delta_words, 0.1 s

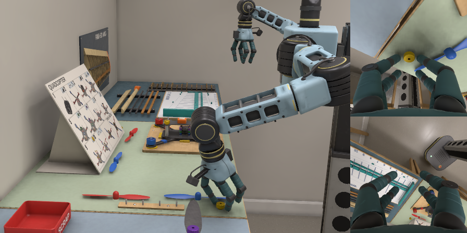R 299 254 1959, 0 100 0, 45 0 -89, 42, tips 19 -29 131, 19 29 131, -19 29 131, -19 -29 131. L 137 486 1041, 29 93 22, -62 1 78, 30, tips 18 23 131, 19 -23 131, -19 -23 131, -19 23 131. Base. Camera 509, 1 26 97, 100 -2 0

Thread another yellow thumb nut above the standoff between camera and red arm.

R right 0 tipaway 0t500499501i500500500m500500500r500500500 L right 0 close 10t500491500i500509500m500505500r500495500 B500500500
